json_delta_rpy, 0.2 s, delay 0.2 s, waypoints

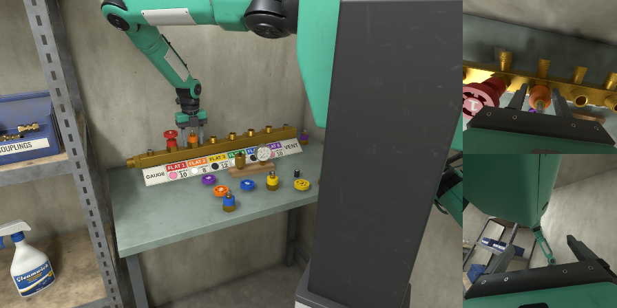R 158 25 331, -13 79 60, 90 -16 41, 110. L 319 670 103, 0 0 -100, 79 -61 0, 52. Base. Camera -581 -16 609, 77 45 -45, 49 -87 -2

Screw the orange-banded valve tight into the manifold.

{"right": {"position": {"x": -0.4, "y": 0.4, "z": 0.1}}, "left": {"position": {"x": 0.3, "y": 0.3, "z": 0.5}, "rotation": {"roll": 0.4, "pitch": -0.1, "yaw": 49.8}}, "base": {"forward": -0.3, "left": 0.4, "turn_left": 0.0}}
